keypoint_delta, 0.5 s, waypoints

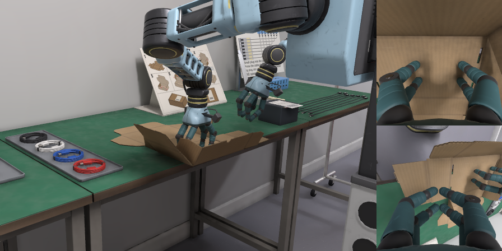R 204 337 1337, -39 91 -14, -66 -38 -64, 1, tips 19 -10 129, 19 8 128, -19 8 128, -19 -7 128. L 37 409 1187, 1 100 -1, -72 0 -69, 70, tips 19 43 131, 19 -43 131, -19 -43 132, -19 45 131. Base. Camera 426, 1 27 96, 100 -3 0

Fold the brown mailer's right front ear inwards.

R603556437485493487472476475t500495502i500507503m500507503r500492503 L498509501498500494505500501t500500500i500500500m500501501r500492500 B500500500
